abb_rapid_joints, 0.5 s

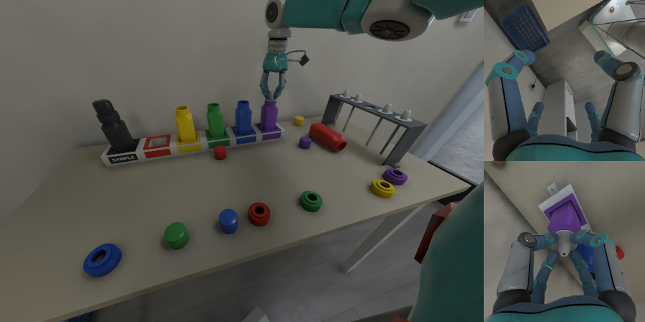R joints 58 51 -38 47 66 -91 -85, 575 -494 176, 3 -2 -100, 9 100 -1, 26, tips 0 -20 123, 19 0 123, 0 20 123, -20 0 123. L joints 94 89 -84 128 -74 83 -34, 349 327 326, -1 1 -100, 0 -100 -1, 100, tips 0 57 123, 57 0 123, 0 -57 123, -57 0 123. Torso joints 496. Base. Head -36 38. Camera 146 -51 342, 64 -46 -62, -59 -81 0
T_ROB_R: MoveAbsJ [58.2,50.9,-38.3,46.7,65.6,-90.7,-84.5], vmax, fine, tool0;
T_ROB_R: g_MoveTo 26.3;
T_ROB_R: Set_thumb [0.0,-19.9,123.1];
T_ROB_R: Set_index [19.2,0.0,122.8];
T_ROB_R: Set_middle [0.0,19.8,123.0];
T_ROB_R: Set_ring [-20.0,0.0,123.0];
T_ROB_L: MoveAbsJ [94.1,89.2,-84.0,127.6,-73.8,83.0,-33.8], vmax, fine, tool0;
T_ROB_L: g_MoveTo 100.1;
T_ROB_L: Set_thumb [0.0,56.7,123.1];
T_ROB_L: Set_index [56.8,0.0,123.2];
T_ROB_L: Set_middle [0.0,-56.7,123.2];
T_ROB_L: Set_ring [-56.7,0.0,123.2];
Set_torso [496.3];
Set_base [0.0,0.0,0.0];
Set_head [-35.9,38.0];

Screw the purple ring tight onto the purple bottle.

T_ROB_R: MoveAbsJ [48.2,63.4,-31.8,69.5,71.2,-96.8,-75.0], vmax, fine, tool0;
T_ROB_R: g_MoveTo 47.9;
T_ROB_R: Set_thumb [0.0,-34.7,123.4];
T_ROB_R: Set_index [34.5,0.0,122.9];
T_ROB_R: Set_middle [0.0,34.5,123.3];
T_ROB_R: Set_ring [-34.8,0.0,123.4];
T_ROB_L: g_MoveTo 100.4;
T_ROB_L: Set_thumb [0.0,56.9,123.1];
T_ROB_L: Set_index [57.1,0.0,122.6];
T_ROB_L: Set_middle [0.0,-57.1,122.6];
T_ROB_L: Set_ring [-57.1,0.0,122.6];
Set_head [-35.9,37.9];
